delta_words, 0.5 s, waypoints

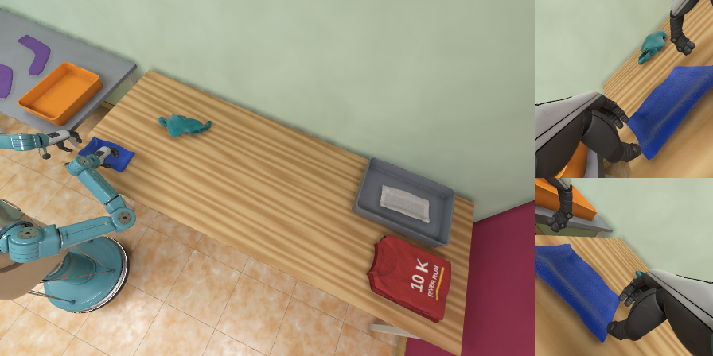R -675 1208 657, 4 99 13, 27 -14 95, 42, tips 15 19 125, 21 75 125, 4 75 126. L -876 1208 736, 7 99 11, -50 13 -86, 42, tips 15 -18 125, 21 -75 125, 4 -75 126. Base. Camera 1296, 7 90 44, 100 -8 0

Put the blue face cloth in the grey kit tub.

R right 4 down 40 near 17 tipnear 1 ccw 1 close 1t500500500i500500500m500501500 L right 3 down 41 near 18 tipnear 1 ccw 1t500500500i500500500m500500500 B500500500
